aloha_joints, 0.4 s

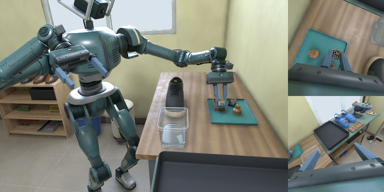R joints 74 66 -43 130 -118 81 47, 484 -245 314, 83 15 -54, 18 -98 0, 110. L joints 55 46 -38 79 -107 81 -23, 601 301 85, 37 -34 -87, -67 -74 0, 24. Torso joints 322. Base. Camera 1065 -482 517, -72 55 -42, 63 77 -7
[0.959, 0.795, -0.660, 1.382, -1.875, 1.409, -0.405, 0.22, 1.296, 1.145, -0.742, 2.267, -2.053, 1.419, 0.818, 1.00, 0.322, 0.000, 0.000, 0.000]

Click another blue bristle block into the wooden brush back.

[0.866, 0.890, -0.644, 1.598, -2.011, 1.369, 0.011, 0.00, 1.297, 1.144, -0.743, 2.268, -2.054, 1.420, 0.819, 1.00, 0.322, 0.000, 0.000, 0.000]
